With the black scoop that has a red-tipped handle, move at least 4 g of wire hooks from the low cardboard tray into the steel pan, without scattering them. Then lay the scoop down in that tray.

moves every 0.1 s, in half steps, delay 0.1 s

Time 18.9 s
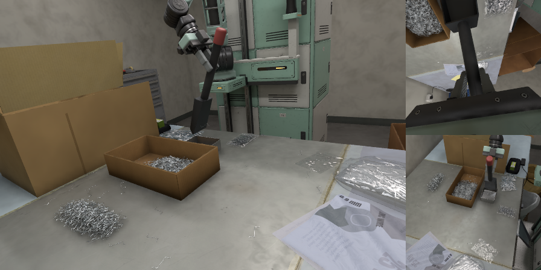C520 R508520461541586469561500580029e515426545

R487526452523496534500
R452538460521494531500e525530419
R427548468519492529500
R418554472519492529500
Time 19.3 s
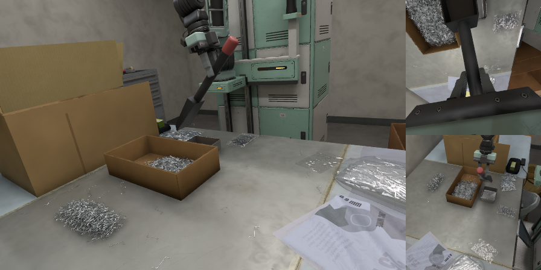C520 R504525451520597485558501582029e521430533

R410560474518492528500
R407566478518492528500
R413584482515492524500
R427602485514492521500
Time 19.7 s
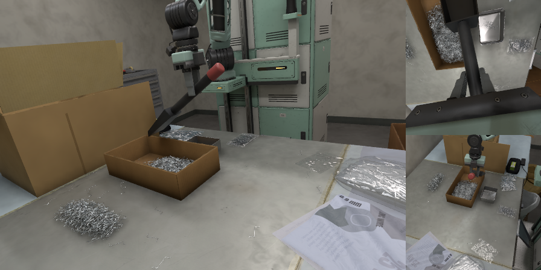C520 R486538446501600498552501585029e522439516

R446604491510496516500
R465586496506498511500
R483552500502498506500
hold
